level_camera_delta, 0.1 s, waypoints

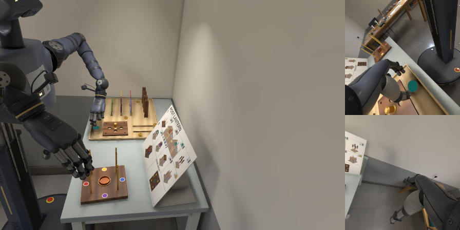R -212 399 417, 0 100 0, 96 0 -27, 96, tips 15 -12 123, 21 106 124, 4 106 125, -13 107 122, -28 104 102. L -369 742 1126, 0 100 0, 1 0 100, 52, tips 15 -13 124, 24 -81 125, 6 -81 125, -10 -40 66, -21 -39 60. Base. Camera 817, 6 50 86, 99 -11 0

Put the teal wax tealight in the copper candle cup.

R501500500499499500500t500500500 L497523508501497500499t500500500i500501500m500500500r500501499l501500499 B500500501
